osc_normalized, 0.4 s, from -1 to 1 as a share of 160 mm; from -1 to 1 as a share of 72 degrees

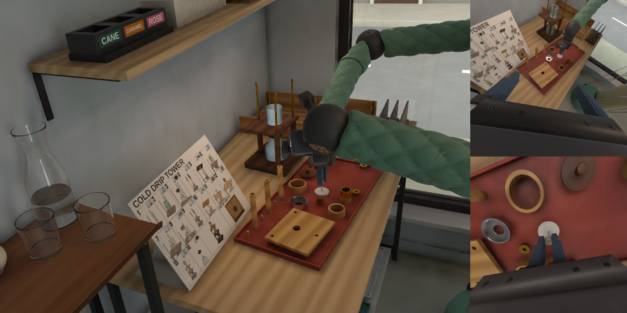R 752 23 60, -1 0 -100, -42 -91 0, 13. L 760 486 431, 17 -75 -64, -97 -22 0, 110. Camera 710 1385 927, 21 -85 -49, -98 -20 -9

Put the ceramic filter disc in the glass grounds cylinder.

[0.002, -0.001, 0.028, 0.003, -0.004, 0.000, 0.87, 0.000, 0.000, 0.000, 0.000, 0.000, 0.000, -1.00]
